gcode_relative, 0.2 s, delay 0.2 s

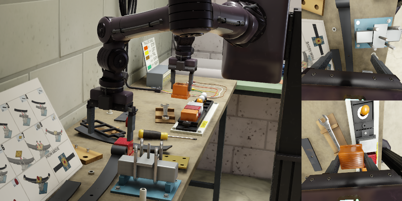R 344 -385 142, 0 1 -100, -100 7 0, 61. L 395 352 165, 1 0 -100, -99 14 -1, 110. Base. Camera -37 1607 609, 24 -94 -25, -96 -26 5

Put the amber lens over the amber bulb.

T1 G91 G1 X-19.9 Y-38.9 Z-3.1 A0.1 B-0.3 C1.3 S58.9
